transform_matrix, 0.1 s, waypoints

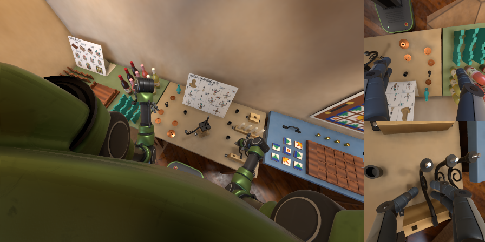R 463 -325 897, 18 -27 -95, -10 -96 26, 23, tips 0 -20 146, 12 19 146, -12 19 146. L 403 401 1143, -1 -4 -100, 21 98 -4, 126, tips 0 75 145, 12 -74 147, -12 -74 147. Base. Camera 89 23 1828, 39 16 -91, 38 -92 0
right matrix: 0.979 -0.102 0.179 0.463 -0.050 -0.961 -0.274 -0.325 0.200 0.259 -0.945 0.897; gripper: 0.023; thumb: 0.000 -0.020 0.146; index: 0.012 0.019 0.146; middle: -0.012 0.019 0.146
left matrix: -0.979 0.206 -0.009 0.403 0.206 0.978 -0.038 0.401 0.001 -0.039 -0.999 1.143; gripper: 0.126; thumb: 0.000 0.075 0.145; index: 0.012 -0.074 0.147; middle: -0.012 -0.074 0.147
base: 0.000 0.000 0.000

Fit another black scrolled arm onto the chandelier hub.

right matrix: 0.979 -0.091 0.181 0.466 -0.039 -0.961 -0.274 -0.332 0.199 0.261 -0.945 0.867; thumb: 0.000 -0.021 0.146
left matrix: -0.978 0.206 -0.008 0.403 0.207 0.978 -0.032 0.401 0.001 -0.033 -0.999 1.143
